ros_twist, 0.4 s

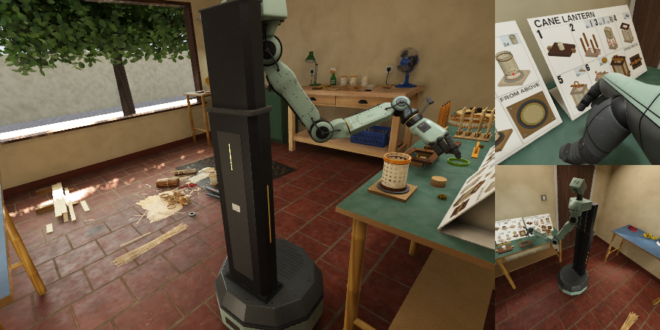R 420 -632 101, 36 -54 -76, -84 -55 -1, 47, tips 19 11 149, 19 101 150, 8 53 90, -13 48 79. Base. Camera -828 -713 499, 67 64 -37, 67 -74 -8

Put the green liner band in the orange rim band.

twist: {linear: {x: 0.210, y: -0.007, z: -0.085}, angular: {x: -0.01, y: 0.02, z: 0.13}}
gripper: {position: 0.047}
thumb: {thumb_x: 0.000, thumb_y: 0.000, thumb_z: 0.000}
index: {index_x: 0.000, index_y: 0.000, index_z: 0.000}
middle: {middle_x: 0.000, middle_y: 0.000, middle_z: 0.000}
ring: {ring_x: 0.000, ring_y: 0.000, ring_z: 0.000}
cmd_vel: {linear: {x: 0.000, y: 0.000}, angular: {z: 0.000}}
